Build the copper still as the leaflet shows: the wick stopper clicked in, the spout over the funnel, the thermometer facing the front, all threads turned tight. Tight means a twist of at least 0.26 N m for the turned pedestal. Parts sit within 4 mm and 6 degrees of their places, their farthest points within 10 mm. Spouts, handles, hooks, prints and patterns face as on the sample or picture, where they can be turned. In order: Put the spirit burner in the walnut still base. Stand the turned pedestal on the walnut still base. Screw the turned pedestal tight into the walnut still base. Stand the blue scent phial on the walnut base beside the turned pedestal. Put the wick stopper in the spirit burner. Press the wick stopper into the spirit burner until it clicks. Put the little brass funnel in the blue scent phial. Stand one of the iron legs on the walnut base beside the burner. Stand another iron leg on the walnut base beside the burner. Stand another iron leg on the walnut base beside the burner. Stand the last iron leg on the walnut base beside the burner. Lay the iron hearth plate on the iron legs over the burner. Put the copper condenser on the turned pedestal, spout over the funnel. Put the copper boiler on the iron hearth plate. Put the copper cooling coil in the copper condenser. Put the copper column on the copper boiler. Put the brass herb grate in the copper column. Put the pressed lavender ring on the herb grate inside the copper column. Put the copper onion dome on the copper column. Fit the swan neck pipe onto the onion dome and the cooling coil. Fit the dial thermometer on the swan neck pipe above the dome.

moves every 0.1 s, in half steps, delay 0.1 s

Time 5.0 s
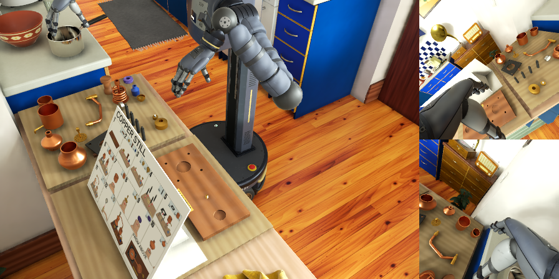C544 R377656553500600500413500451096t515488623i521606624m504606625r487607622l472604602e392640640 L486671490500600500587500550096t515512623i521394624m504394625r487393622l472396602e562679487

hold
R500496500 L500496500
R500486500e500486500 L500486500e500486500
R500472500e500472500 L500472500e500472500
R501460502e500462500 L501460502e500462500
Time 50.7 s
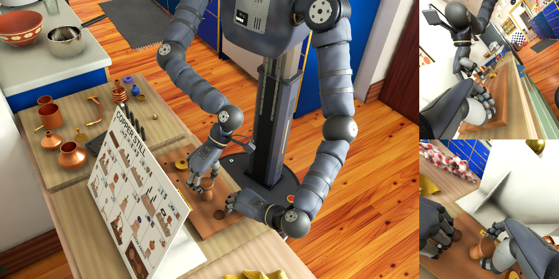C544 R497716426501600500417501444039t511516624i524570625m506570625r490540559l479540554e472658505 L522728414462587533565550442004t515462623i521444625m504444626r488443622l473441609e593679444

R505502492t509525495r500501499l500501498
Lt497528503
R499504494
Rt509525494r499501499
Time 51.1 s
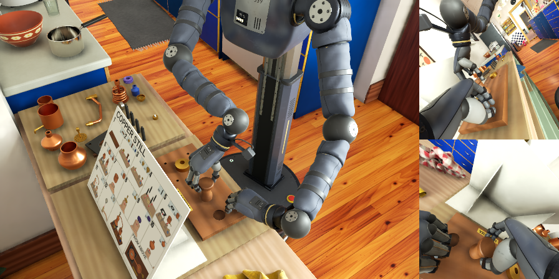C544 R497716426500600500412500453039t512516624i523571625m506570625r490541557l478541551e475658504 L522728414462587532565550442003t515461624i521444625m504444626r488443622l473441609e593679444

hold
hold
Rt507522496i499491498m500491497r500501500
R504502491t502509499i500496499m500496499
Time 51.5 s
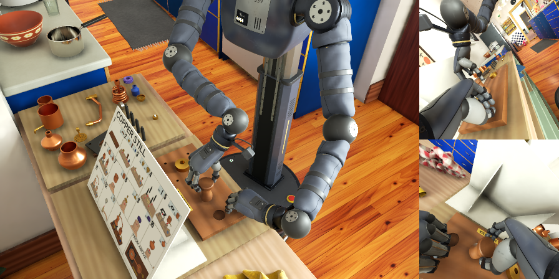C544 R497716426500600500412500452039t513516624i523571625m506570625r490542556l478541551e475658505 L522728414462587533565550442003t515461624i521444625m504444626r488443622l473441609e593679444

R505502490t499500500i500501500m500501500r500499500 Lt498527503
R505502490t500498500i500502500m500502500r500499500
Rt501497500i500503500m500503500
Rt502497500i500504500m500503500
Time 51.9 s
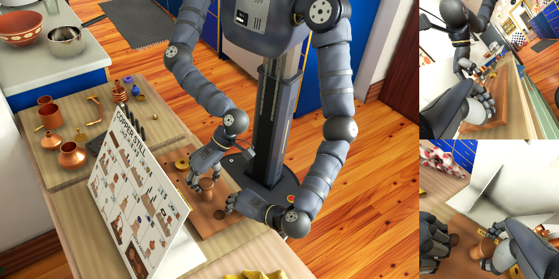C544 R497716425500600500412500452043t511514624i523572625m506572625r490542556l478541551e475658504 L522729414462587533565550442003t515461623i521444625m504444626r488443622l473441609e593679444

R502504496t502497500i500506500m501507500r500500503l500499503
Rt502501500m501507500r500499504 L499524503
Rm500504500l501498504 Lt498529504
Rt501503500r500499505l501499504
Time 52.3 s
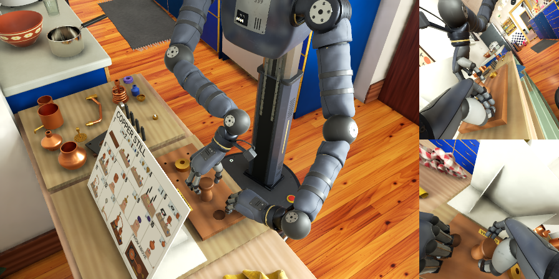C544 R498716425500600500412500452052t514511624i523578625m506579625r490541559l478541553e476657504 L522729414462587533565550443002t516460623i521444625m504444626r488443622l473441609e593679444

R498504497500496500500 L500526504t497529504
R498504497500476500500m500499500r500500504l500500503
R498502497502450499500r500500502
R496502498501426497500r500500502l500500502e426492528 Lt497530504
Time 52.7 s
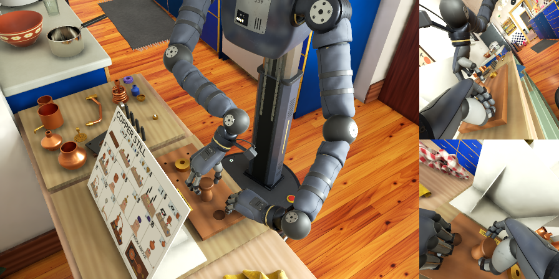C544 R498716425500600500416500446050t515514624i523579625m506580625r490540564l479539557e474658505 L522729414462586533565550443002t516460623i521444625m504444626r488443622l473441609e593679444

R496504498499410498500
R496502498499402498500
R498502497501400497500e430470528
R498502497501406497500
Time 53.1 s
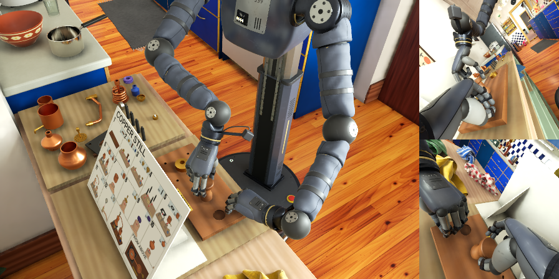C544 R498716425500600501464501407050t515514624i523579625m506579625r490540566l478539559e458656512 L522729414462587533565550443002t516460623i521444625m504444626r488443622l473441609e593679444

R498502497499412498500 Lt497529504
R497502495499422498500
R496500493499432498500
R497502495501438497500 Lt497528504
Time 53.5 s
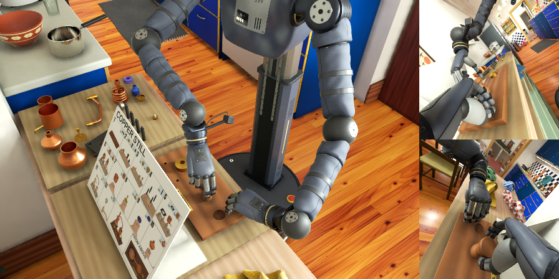C544 R498716426500600501529501404050t515514624i523579625m506579625r490540566l478539559e450648514 L522729414462587533565550443002t516460623i521444625m504444626r488443622l473441609e593679444

R497502495502442499500
R499502494499442498500
R500502496499438498500 Lt497527505
R500502496500432500500
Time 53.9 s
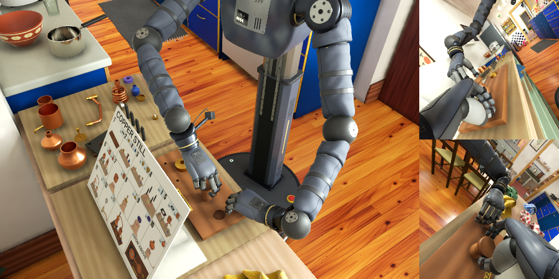C544 R498716425500600501567500426050t515514624i523579625m506579625r490540566l478539559e452648512 L522729414462587533565550443002t516460623i521444625m504444626r488443622l473441609e593679444

R500504496500428500500
R500502496499448498500
R500502496500478500500 L500526504t497528503
Lt497529503
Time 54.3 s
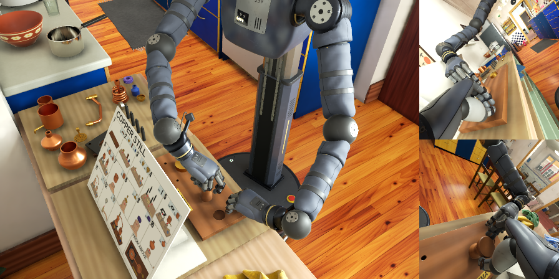C544 R498716425501600500593499464050t515514624i523579625m506579625r490540566l478539559e463649505 L522728414462587533565550443000t516459624i521444625m504444626r488443622l473441609e593679444

Lt497530502
Rt500503500i500498500m500497500
R498504497t500505500i500495500m500495500 L499526503t497529502
R498504497500502500500t500505500m500495500 Lt497529503
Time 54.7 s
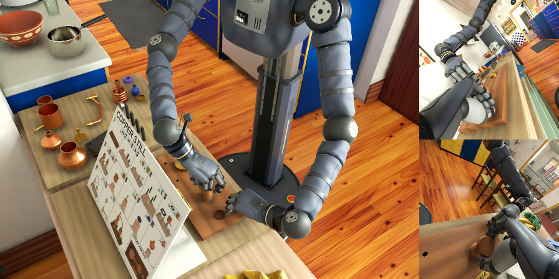C544 R498716425500600500594500466049t515515624i523579625m506578625r490540566l478539559e464649505 L522729414462587533565550442002t515460623i521444625m504444626r488443622l473441609e593679444

R498504497500518500500t500499500i500495500m500495500
R501502497502538499500i500495500m500495500e459500525
R499504498502556499500t500499500i500501500m500495500 L500524504t497529505
R498504497501564502500m500495500
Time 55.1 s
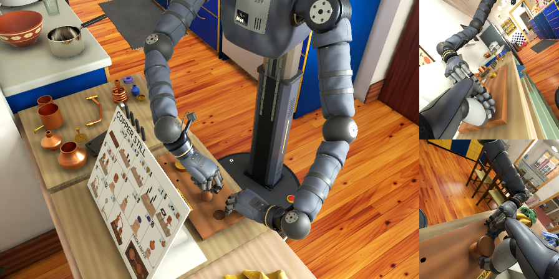C544 R498716425500600501588500453043t514515624i524573625m506572625r490540566l478539559e459649507 L522729414462586533565550443002t516461622i521444625m504444626r488443622l473441609e593679444

R498502497500564500500t501508499i500497499m500498499 Lt497529505
R498502497499560498500t502517498i499491499m500494498r500500497l501500498
R499502498500558500500t503525495i499487498m500490496
R501502497502560499500i499489498r500500497l501500497 Lt497530504
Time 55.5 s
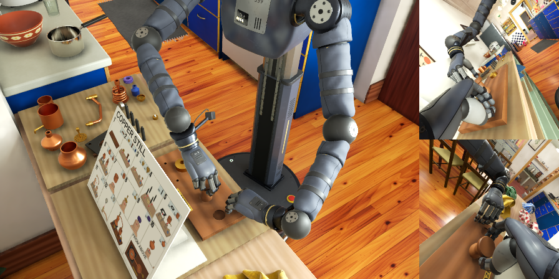C544 R498716425500600500558500419040t514516624i524572625m506570625r490540565l479539559e450646512 L522729414462587533565550443002t515460623i521444625m504444626r488443622l473441609e593679444

R502502496502566499500t503524495i499487497m500488496r500500497 L501526502
R502502496502572499500t504524495r500500497l500500498
R504502495502584499500t505524495r500500497l500500498e527526491 L500524504
R503502493501594502500e548546487
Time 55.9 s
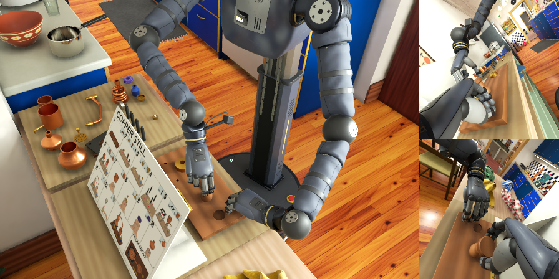C544 R497716425500600501514501401039t512517624i524571625m506570625r490540561l479539556e449647513 L522728414462587533565550443002t516460624i521444625m504444626r488443622l473441609e593678444

R503502493501600502500t506524495r500501497l500501498 Lt496530503
R506502494500602500500
R505502492501602502500t507525495i498489498r500501498l500501498
R505502492503600501500e598504457
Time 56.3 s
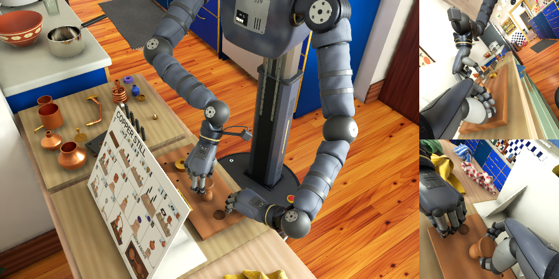C544 R497716426501600500445500417039t512516624i524570625m506570625r490541558l479540553e461656510 L522728414462587533565550442003t515461624i521444625m504444626r488443622l473441609e593679444

R508502493503568501500t509526495r500501499l500501498e571492467 Lt497528502
R507502491503528501500 Lt497528502
R505502492502506499500
Rr499501499 L501526502
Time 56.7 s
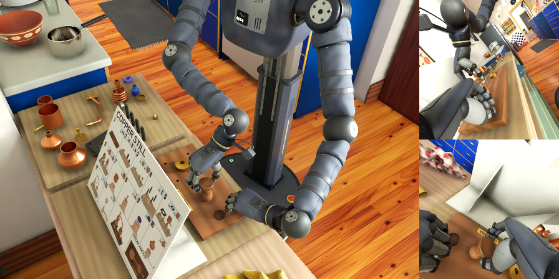C544 R497716426500600500412500452039t511517624i524571625m506570625r490542557l478541551e475656504 L522728414462587533565550442004t515462623i521444625m504444626r488443622l473441609e593679444

Lt497527503
R501504495500500500500
Lt497527504
Lt498527504
